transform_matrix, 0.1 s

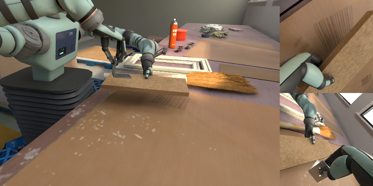R 489 -314 209, 2 0 -100, 84 54 2, 0, tips 12 34 104, 16 44 105, 3 43 105. L 577 -175 90, -1 -100 5, 0 5 100, 10, tips 12 -29 104, 17 -52 104, 4 -52 105. Camera 641 -780 362, -13 87 -48, 99 16 1
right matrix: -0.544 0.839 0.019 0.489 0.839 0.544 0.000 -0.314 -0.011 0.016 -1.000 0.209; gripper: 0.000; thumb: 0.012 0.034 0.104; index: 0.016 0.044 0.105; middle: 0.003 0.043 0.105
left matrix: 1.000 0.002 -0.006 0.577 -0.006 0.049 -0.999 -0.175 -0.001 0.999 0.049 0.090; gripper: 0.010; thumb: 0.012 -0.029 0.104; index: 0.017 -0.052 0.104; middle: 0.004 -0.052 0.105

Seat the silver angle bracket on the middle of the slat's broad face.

right matrix: -0.410 0.911 0.037 0.506 0.912 0.410 0.003 -0.296 -0.013 0.035 -0.999 0.214; thumb: 0.015 0.052 0.095; index: 0.016 0.031 0.100; middle: 0.004 0.037 0.102
left matrix: 1.000 0.000 -0.006 0.576 -0.006 0.053 -0.999 -0.188 0.000 0.999 0.053 0.097; gripper: 0.000; thumb: 0.014 -0.052 0.094; index: 0.017 -0.037 0.099; middle: 0.004 -0.042 0.101
